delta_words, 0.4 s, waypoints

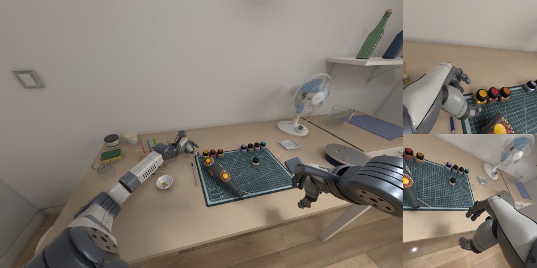R 278 351 220, -1 100 2, 38 -2 93, 46, tips 15 16 125, 24 77 126, 6 77 126, -10 40 66, -21 39 59. L -17 473 548, 76 62 16, 22 -1 -98, 34, tips 15 -13 124, 15 -81 125, 6 -44 74, -10 -40 66, -22 -39 60. Camera 543, 0 56 83, 100 0 0

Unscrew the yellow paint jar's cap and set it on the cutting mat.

R right 0 tipaway 0 open 1t501500500i500500500m500499500r500500500l500500499 L right 5 down 8 away 2 close 8t501492499i501508499m500500499r500500499l501500499
